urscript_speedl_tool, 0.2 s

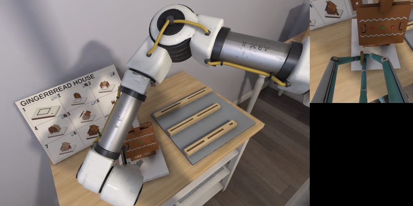R -147 638 314, -15 83 54, 93 31 -21, 6, tips 0 -7 197, 11 3 201, 6 7 197. Base. Camera 691, -6 68 73, 100 9 0

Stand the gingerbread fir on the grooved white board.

speedl(in_tool([-0.008, 0.008, 0.010, 0.02, 0.06, -0.01]), a=5)
rq_move(220)
set_thumb([0.000, 0.000, 0.000])
set_index([0.000, 0.000, 0.000])
set_middle([0.000, 0.000, 0.000])
set_base([0.000, 0.000, 0.00])
